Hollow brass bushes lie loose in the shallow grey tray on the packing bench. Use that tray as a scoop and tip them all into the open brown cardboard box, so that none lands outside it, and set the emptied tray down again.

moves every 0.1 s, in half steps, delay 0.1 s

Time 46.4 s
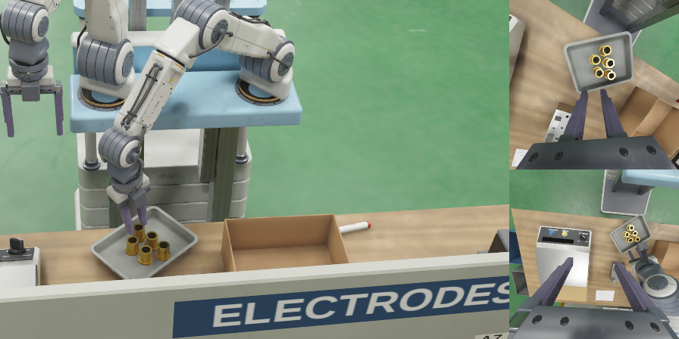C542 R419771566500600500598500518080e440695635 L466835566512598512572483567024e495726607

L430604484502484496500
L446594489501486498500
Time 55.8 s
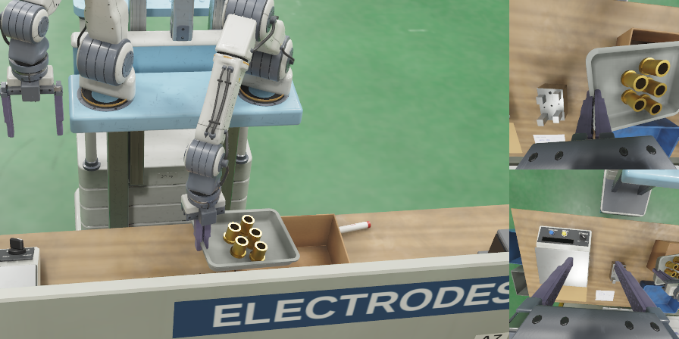C542 R419771566500600500598500518080e440695635 L503829552503600502594496534003e517717604

hold
hold
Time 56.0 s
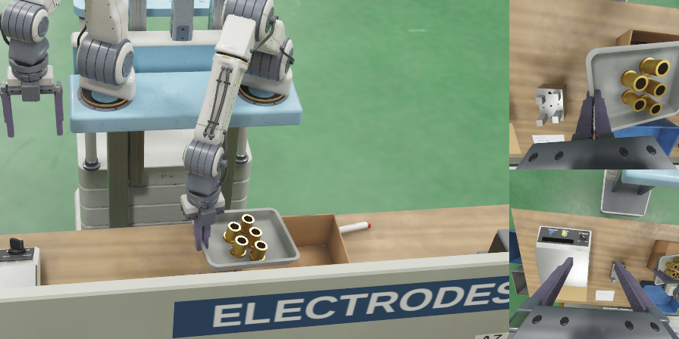C542 R419771566500600500598500518080e440695635 L503829552504600502594495534003e517718604

L501496503502500495500
hold
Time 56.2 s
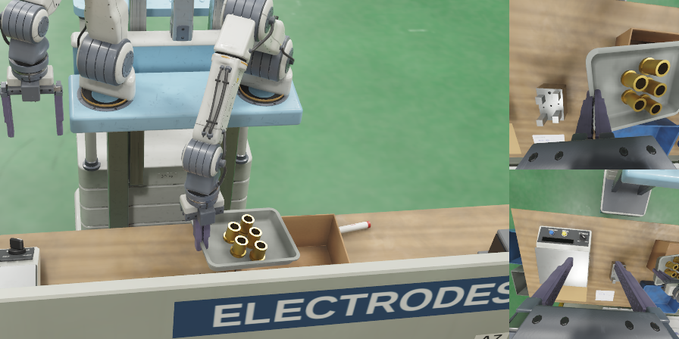C542 R419771566500600500598500518080e440695635 L503829552505600502594495534003e516718604

hold
L500478504498502504500
L500462509496504514500
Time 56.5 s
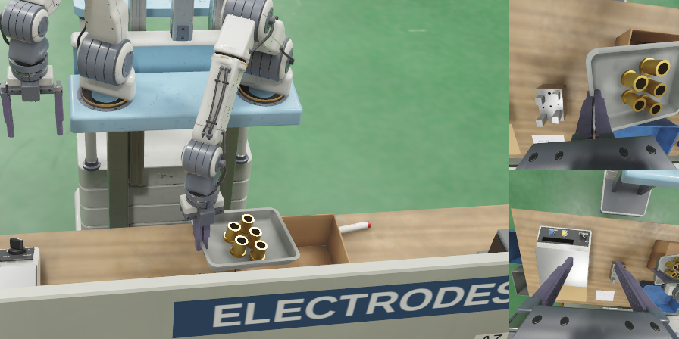C542 R419771566500600500598500518080e440695635 L503829552505600502594494534003e516718604

L502442519492510523500
L503434528491514529500
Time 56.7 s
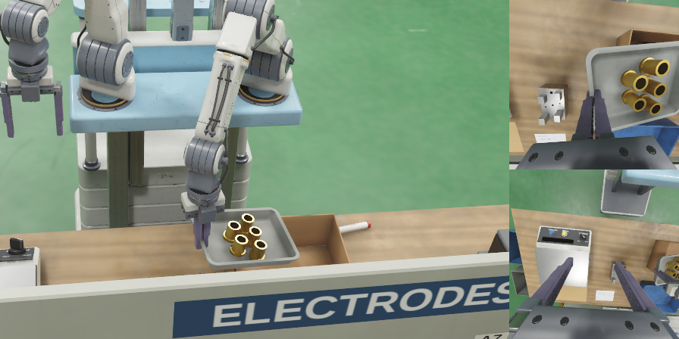C542 R419771566500600500598500518080e440695635 L503827552501600500594499533003e518716606

L506434536491520533500
L510438540492520536500
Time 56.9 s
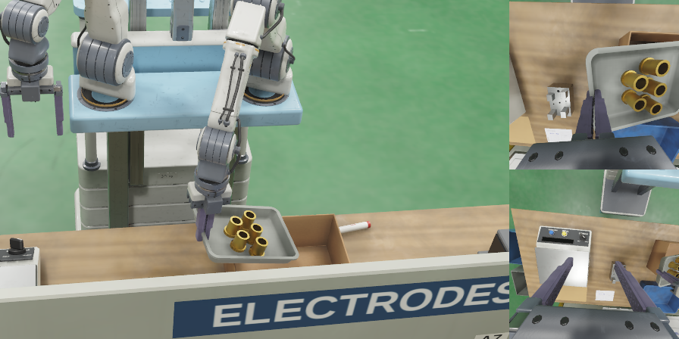C542 R419771566500600500598500518080e440695635 L503822554492600497595508530003e521712610

L517450536494520537500
L523458532494516537500
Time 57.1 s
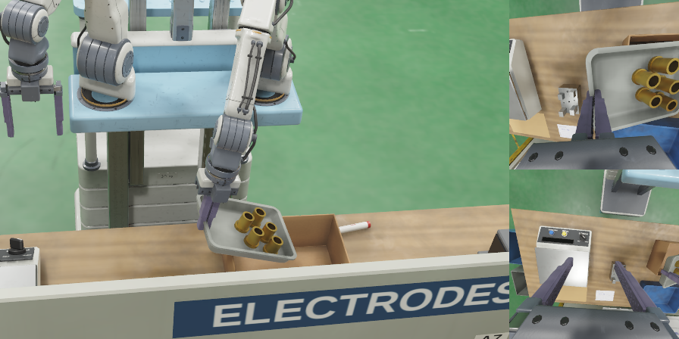C542 R419771566500600500598500518080e440695635 L503817557480598495595520524003e525708615

L529468522493512539500
L537478515493506539500
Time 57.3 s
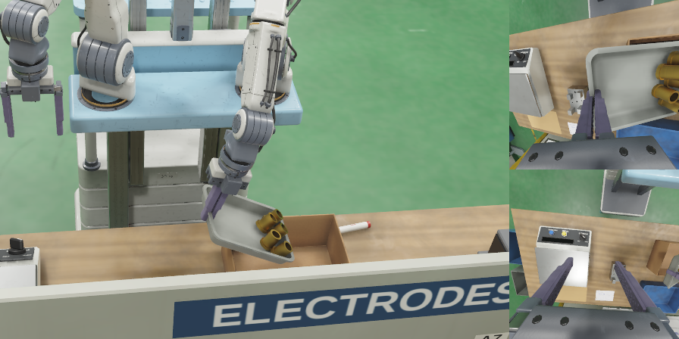C542 R419771566500600500598500518080e440695635 L505814560468595494593532519003e530705619

L543486511493502539500
L549494509493500539500
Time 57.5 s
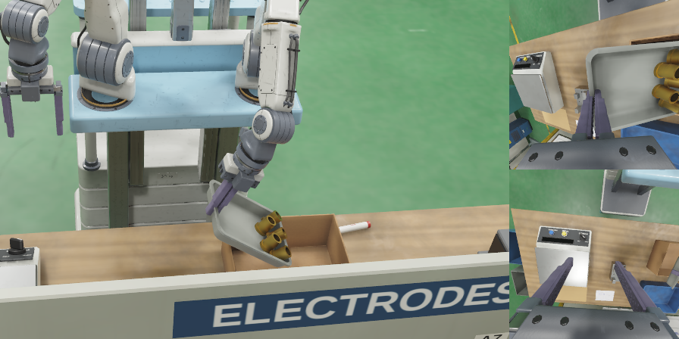C542 R419771566500600500598500518080e440695635 L507812561456589493588545516003e534705619

L552498511493500541500
L557500510493500541500
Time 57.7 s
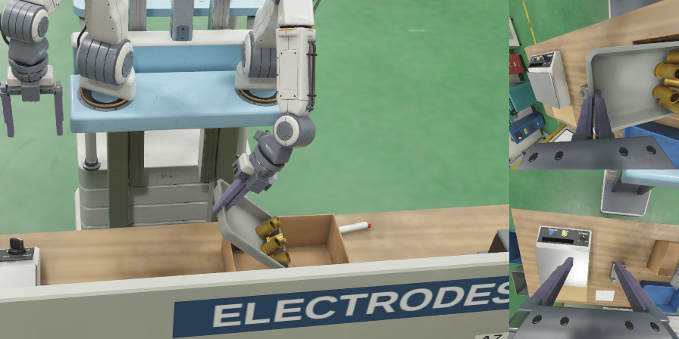C542 R419771566500600500598500518080e440695635 L511811562445583491582556515003e539706618

L559500511493500541500
L563498511493500541500
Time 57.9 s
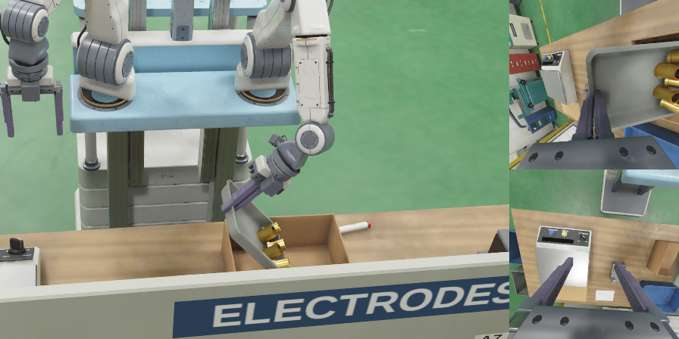C542 R419771566500600500598500518080e440695635 L515811562434575489573567513003e545708616

L568494511493498541500
L569490512494498541500
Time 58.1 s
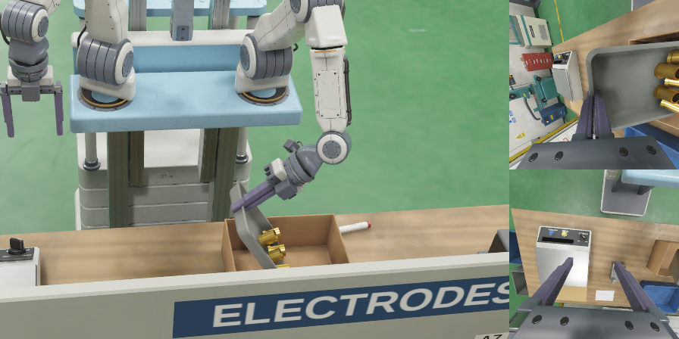C542 R419771566500600500598500518080e440695635 L520812563425565487564576511003e551711613

L571484513494500543500
L573478513494500543500
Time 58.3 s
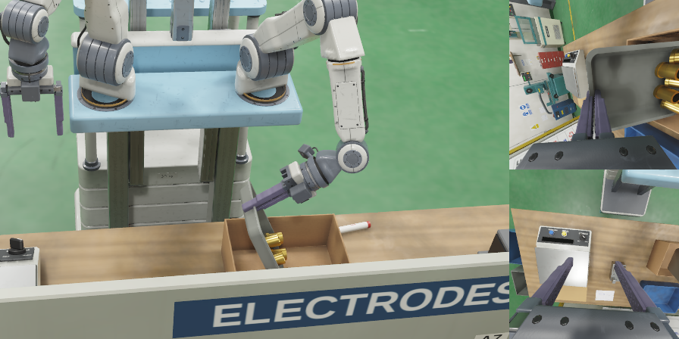C542 R419771566500600500598500518080e440695635 L526811564418555486554583510003e558716610

L575476514493500545500
L577476515493500545500
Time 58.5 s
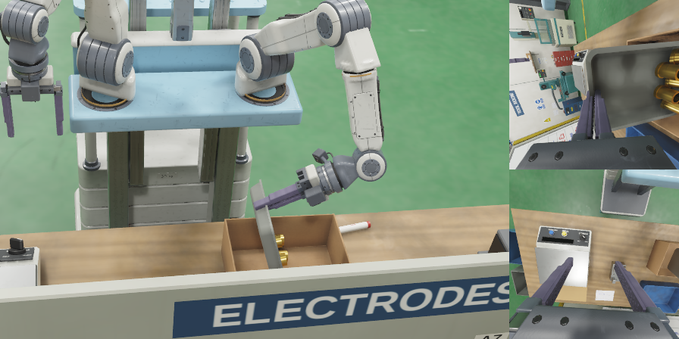C542 R419771566500600500598500518080e440695635 L531810565411544485543590508003e566721609

L577480515493500545500
L577486515493500545500
